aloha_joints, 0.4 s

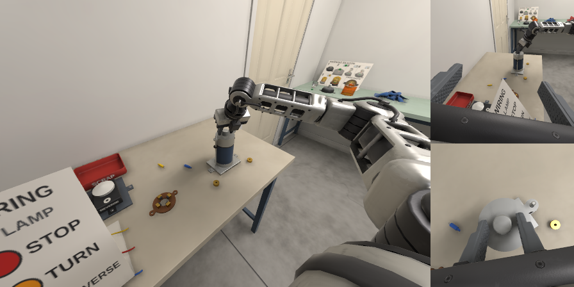R joints 82 63 -76 106 -116 79 55, 529 -318 179, 50 -10 -86, -20 -98 0, 40. L joints 26 58 39 112 -53 90 -35, 331 315 444, 46 -87 -18, -87 -40 -29, 110. Torso joints 446. Base. Head -29 36. Camera 117 -43 475, 71 -39 -59, -49 -87 0
[0.447, 1.020, 0.675, 1.954, -0.933, 1.565, -0.608, 1.00, 1.428, 1.094, -1.329, 1.852, -2.031, 1.384, 0.960, 0.36, 0.446, 0.000, 0.000, 0.000, -0.507, 0.627]

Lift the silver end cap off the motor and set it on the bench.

[0.447, 1.019, 0.676, 1.954, -0.933, 1.566, -0.608, 1.00, 1.452, 1.098, -1.367, 1.853, -2.026, 1.365, 0.966, 0.36, 0.446, 0.000, 0.000, 0.000, -0.506, 0.627]
